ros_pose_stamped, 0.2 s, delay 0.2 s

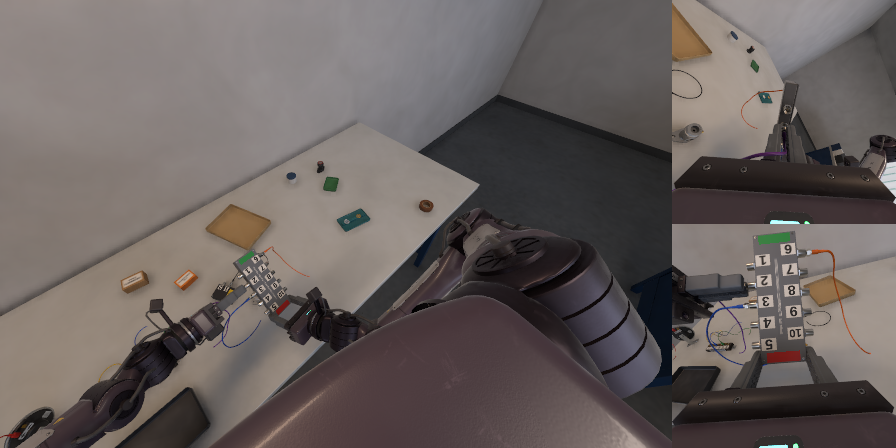R 400 -83 175, 82 36 -45, 30 -93 -21, 60. L 468 -14 253, 29 -94 -20, -50 -33 80, 7. Camera 116 -46 845, 50 -38 -78, -60 -80 0
right_pose: {position: {x: 0.3998, y: -0.0828, z: 0.1754}, orientation: {x: -0.848, y: -0.078, z: -0.497, w: 0.169}}
right_gripper: {position: 0.0595}
left_pose: {position: {x: 0.4684, y: -0.0136, z: 0.2525}, orientation: {x: 0.765, y: -0.119, z: 0.279, w: 0.568}}
left_gripper: {position: 0.0068}

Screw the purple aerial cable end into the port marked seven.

right_pose: {position: {x: 0.3998, y: -0.0827, z: 0.1759}, orientation: {x: -0.847, y: -0.079, z: -0.498, w: 0.169}}
right_gripper: {position: 0.0496}
left_pose: {position: {x: 0.4670, y: -0.0127, z: 0.2527}, orientation: {x: 0.738, y: 0.232, z: -0.002, w: 0.634}}
left_gripper: {position: 0.0000}
